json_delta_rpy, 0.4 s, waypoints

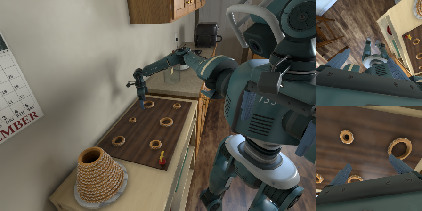R 247 -682 107, -1 1 -100, -41 -91 0, 110. L 245 154 471, 0 0 -100, 0 -100 0, 110. Base. Camera 552 310 715, -33 -78 -53, -90 43 -7

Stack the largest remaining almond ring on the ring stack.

{"right": {"position": {"x": -65.6, "y": -102.7, "z": -46.3}, "rotation": {"roll": -0.1, "pitch": 0.1, "yaw": 2.2}}, "left": {"position": {"x": 0.2, "y": 0.0, "z": -0.4}}}
